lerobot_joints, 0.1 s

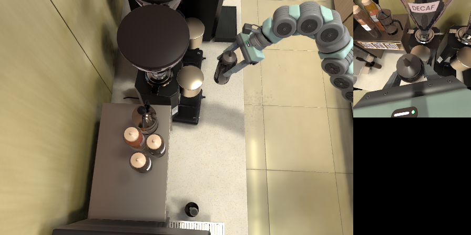R joints -27 30 32 10 32 -35 141, 855 -107 529, 59 20 -79, 32 -95 0, 60. Torso joints 544. Base. Camera 1015 354 1398, 1 -28 -96, -100 -4 0
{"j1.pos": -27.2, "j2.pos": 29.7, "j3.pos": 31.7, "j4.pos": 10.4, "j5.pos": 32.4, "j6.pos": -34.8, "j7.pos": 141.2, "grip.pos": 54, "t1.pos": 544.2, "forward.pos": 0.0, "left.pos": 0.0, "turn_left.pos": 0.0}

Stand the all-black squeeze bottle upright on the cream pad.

{"j1.pos": -23.7, "j2.pos": 27.8, "j3.pos": 32.6, "j4.pos": 10.3, "j5.pos": 38.5, "j6.pos": -33.9, "j7.pos": 139.0, "grip.pos": 48, "t1.pos": 544.0, "forward.pos": 0.1, "left.pos": 0.2, "turn_left.pos": 0.0}
